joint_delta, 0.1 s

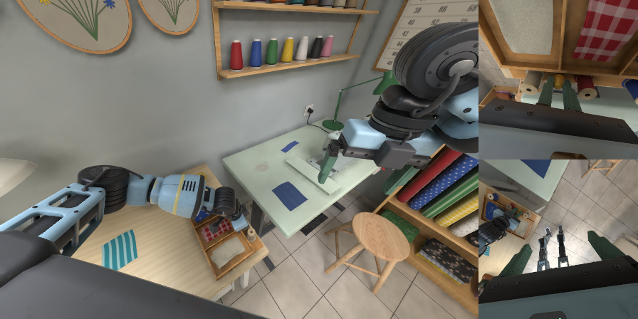R joints 108 36 -64 111 -78 115 -101, 402 -158 412, 0 0 -100, 0 -100 0, 110. L joints 84 30 -103 98 -122 52 24, 462 73 35, 20 -27 -94, 80 59 0, 19. Torso joints 482. Base. Camera 142 19 653, 74 17 -65, 22 -97 0

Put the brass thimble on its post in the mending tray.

L495498499494496496498493
